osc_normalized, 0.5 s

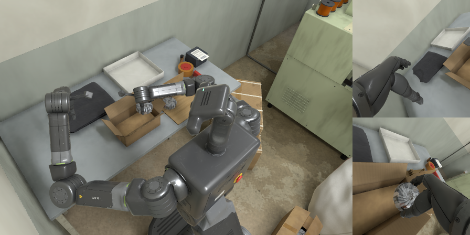R 540 -118 975, 0 0 -100, 66 -75 0, 84, tips 15 -2 125, 24 98 126, 6 97 125, -10 43 56, -22 42 51. L 573 232 1207, 18 -9 -98, -92 34 -20, 96, tips 15 12 123, 21 -106 124, 4 -106 125, -13 -107 122, -28 -104 102. Base. Camera -232 426 2049, 44 -45 -78, -68 -74 5

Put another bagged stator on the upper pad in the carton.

[-0.007, 0.000, -0.242, 0.000, 0.000, 0.000, -0.46, 0.000, 0.000, 0.000, 0.000, 0.000, 0.000, 0.000, 0.000, 0.000, 0.000, 0.000, 0.000, 0.000, 0.000, 0.000, 0.000, 0.000, 0.000, 0.000, 0.000, 0.000, -1.00, 0.000, 0.000, 0.000, 0.000, 0.000, 0.000, 0.000, 0.000, 0.000, 0.000, 0.000, 0.000, 0.000, 0.000, 0.000, 0.000, 0.000, 0.000]
